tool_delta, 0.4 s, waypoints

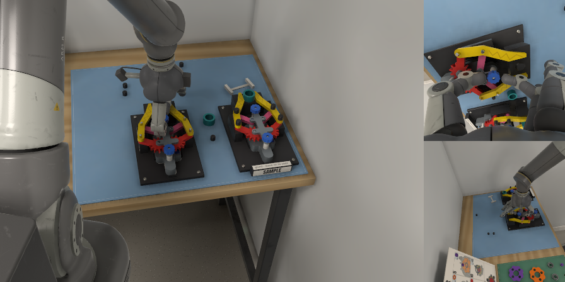R -76 797 856, 1 100 5, 9 -5 99, 29, tips 0 -28 158, 30 109 170, 0 24 159, -30 108 170. Base. Camera 1658, 4 71 70, 100 -5 0

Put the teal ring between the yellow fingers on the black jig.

R498503469500500500506t500497500i500515488m500505501r500515489 B501500500
